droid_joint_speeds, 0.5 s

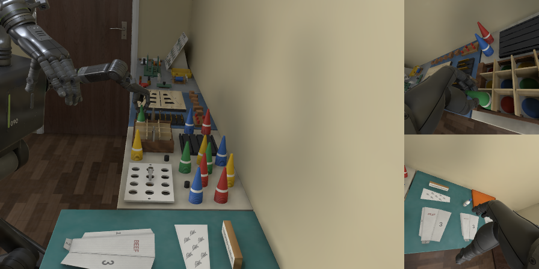R joints 143 63 -82 104 -86 108 -131, 399 -320 435, 0 0 -100, 99 -15 0, 96, tips 15 -12 123, 21 106 124, 4 106 125, -13 107 122, -28 104 102. L joints 138 116 -119 132 45 -91 62, 318 534 116, 3 7 -100, -65 -76 -7, 12, tips 15 -32 124, 24 -59 126, 6 -59 125, -10 -43 56, -22 -41 51. Torso joints 212. Base. Camera 819 -1018 680, -12 92 -38, 98 17 10

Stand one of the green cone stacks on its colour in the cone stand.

[0.00, 0.00, 0.00, 0.00, 0.00, 0.00, 0.00, 0.00, 0.000, 0.000, 0.000, 0.000, 0.000, 0.000, 0.000, 0.000, 0.000, 0.000, 0.000, 0.000, 0.000, 0.000, 0.000, 0.00, 0.00, 0.00, 0.00, 0.00, 0.00, 0.00, 0.79, -0.001, 0.021, 0.003, 0.001, -0.021, 0.003, -0.001, -0.015, 0.002, 0.000, 0.000, 0.000, 0.000, 0.000, 0.000, 0.000, 0.000, 0.000, 0.000]
